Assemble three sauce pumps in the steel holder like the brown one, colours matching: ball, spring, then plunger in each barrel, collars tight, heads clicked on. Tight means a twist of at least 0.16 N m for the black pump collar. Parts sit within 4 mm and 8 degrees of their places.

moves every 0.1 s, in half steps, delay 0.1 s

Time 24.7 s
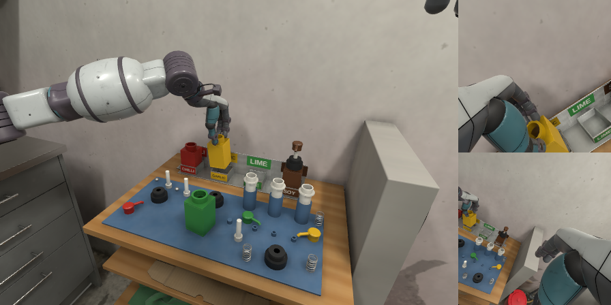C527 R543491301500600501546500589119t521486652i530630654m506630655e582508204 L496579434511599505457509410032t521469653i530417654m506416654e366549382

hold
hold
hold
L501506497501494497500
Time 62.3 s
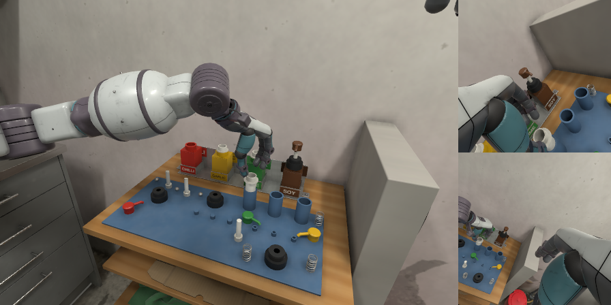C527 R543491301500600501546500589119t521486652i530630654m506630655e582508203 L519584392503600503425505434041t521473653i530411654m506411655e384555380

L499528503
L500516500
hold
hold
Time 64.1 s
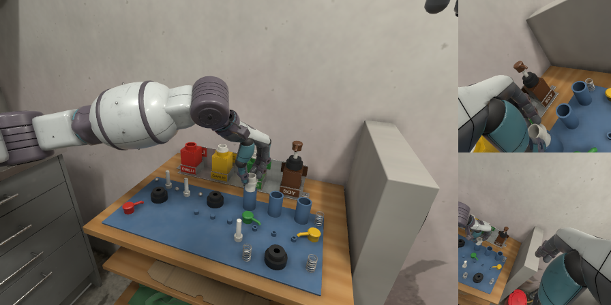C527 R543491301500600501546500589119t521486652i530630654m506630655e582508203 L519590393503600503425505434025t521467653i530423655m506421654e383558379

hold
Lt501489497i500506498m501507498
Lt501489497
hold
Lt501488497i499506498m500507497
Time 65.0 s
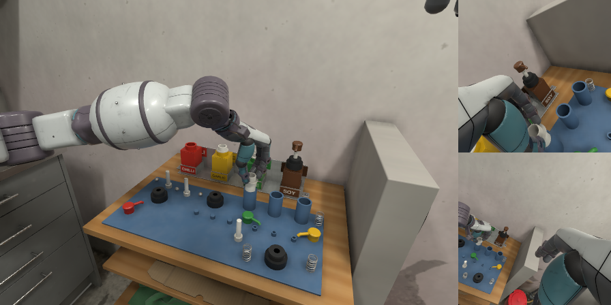C527 R543491301500600501546500589119t521486652i530630654m506630655e582508203 L519589393503600503425505434022t522465653i530424654m505422655e383558379

L498418504t501486497e507452512
L490400511e503446512
L470410535498498501500i499507498m501508496e483454510
L445434559498496501500m501509496e459466509
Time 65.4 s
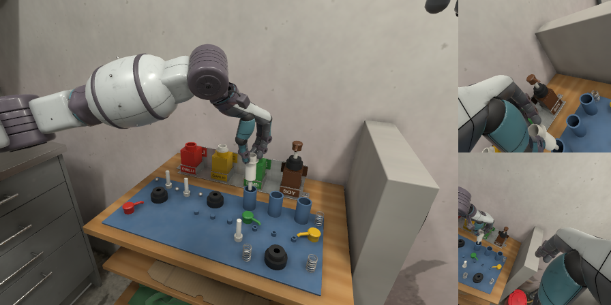C527 R543491301500600501546500589119t521486652i530630654m506630655e582508204 L518572394503600504425505434021t522464653i530424654m505422656e384550381

L430454578e441476508
L424466584500496500500e439482507
L424474584500494500500e439486504
L426476583e440486501
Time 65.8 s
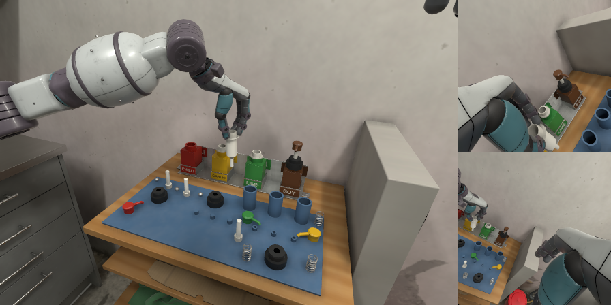C527 R543491301500600501546500589119t521486652i530630654m506630655e582508203 L503563410503600503427504432021t522465653i530425654m505422655e374544382

L426478583500496500500e443488499
L423484585500496500500e447492497
L423490585500494500500e449494496
L424492586e453492496
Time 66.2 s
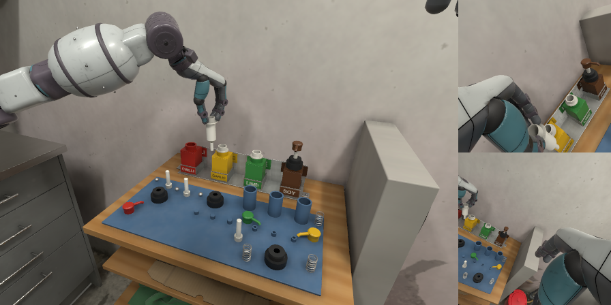C527 R543491301500600501546500589119t521486652i530630654m506630655e582508203 L488559428503600503429504430021t522465653i530425654m505422655e362542383

L428500581500496500500e460496496
L434502573500496500500e465498496
L452516552500496500500e474504495
L470524532
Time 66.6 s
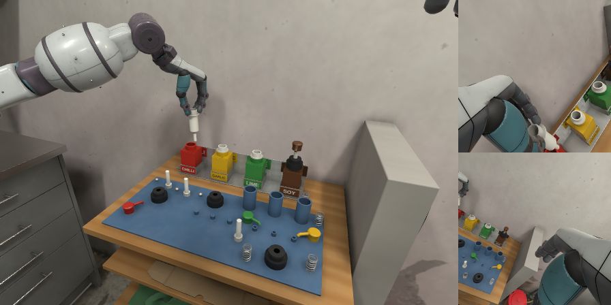C527 R543491301500600501546500589119t521486652i530630654m506630655e582508203 L473559444503600502431504428021t522465653i530425654m505422655e353541382

L488518514
hold
L500498500
Lt500486496m501510495
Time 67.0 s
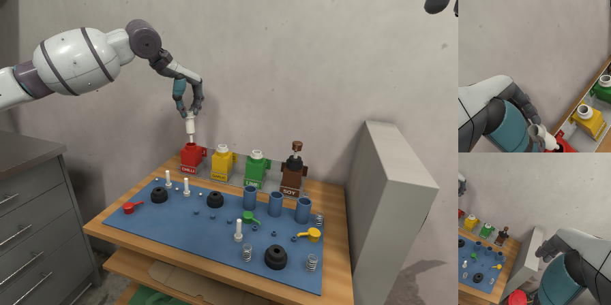C527 R543491301500600501546500589119t521486652i530630654m506630655e582508203 L471562447503600503431504427021t522465653i530425654m505422655e351542381

L500500500
L503502501503500505500
L504506500505500509500
L506518499
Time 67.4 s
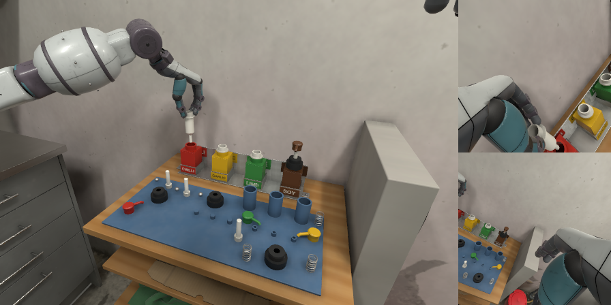C527 R543491301500600501546500589119t521486652i530630654m506630655e582508203 L471562447501600504431504427021t521465653i530425654m505422655e351542381

L503532498
L500546500
L498554501i500505498
L498558501
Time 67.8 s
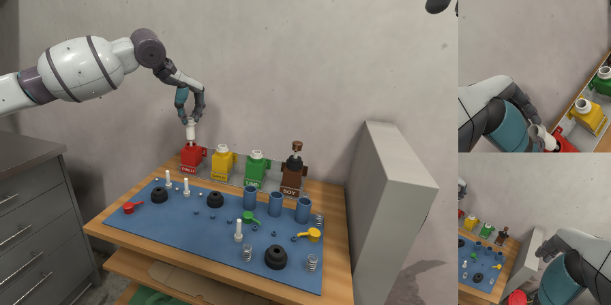C527 R543491301500600501546500589119t521486652i530630654m506630655e582508203 L471570447499600505431503427021t521465653i530425654m505422655e351544381

L500556500
L500556500e496518498
L500554500
L498548501
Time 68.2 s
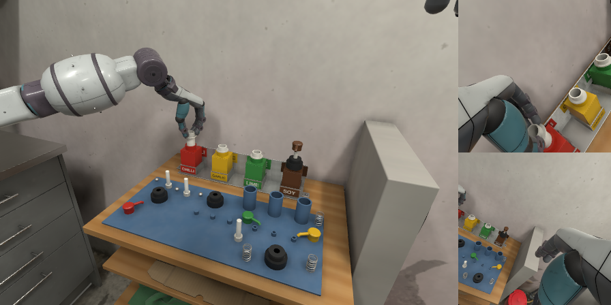C527 R543491301500600501546500589119t521486652i530630654m506630655e582508203 L471581447499600505431503427021t521465653i530425654m505422655e350549380

L500538500500500500500
L500520500
hold
hold
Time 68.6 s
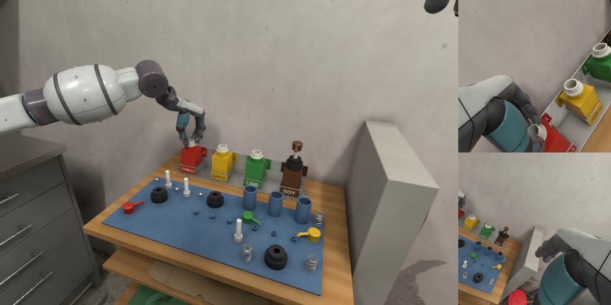C527 R543491301500600501546500589119t521486652i530630654m506630655e582508204 L471588447499600505431503427021t521465653i530425654m505422655e350553379

L500502500t500489497i500504499m501508496
Lt500496499i500501500m500503499
Lt500501500i500499500m500499500
hold
Lt500501500i500499500m500499500
